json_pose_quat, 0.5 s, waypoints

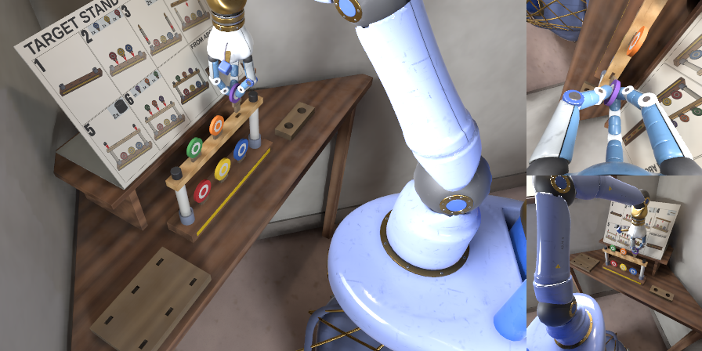R 451 -243 1036, 0 1 -100, 90 -43 -1, 0, tips 0 -12 146, 4 4 145, -5 4 145. Base. Camera 286 490 1620, 9 -65 -75, -99 -13 -1
{"arm": {"position": [0.451, -0.243, 1.036], "rotation": [0.004, -0.845, -0.534, -0.001], "gripper": 0.000, "thumb": [0.000, -0.012, 0.146], "index": [0.004, 0.004, 0.145], "middle": [-0.005, 0.004, 0.145]}, "base": [0.000, 0.000, 0.000]}

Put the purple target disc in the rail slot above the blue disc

{"arm": {"position": [0.450, -0.244, 1.028], "gripper": 0.035, "thumb": [0.000, 0.017, 0.126], "index": [-0.027, -0.015, 0.114], "middle": [0.026, -0.015, 0.115]}}
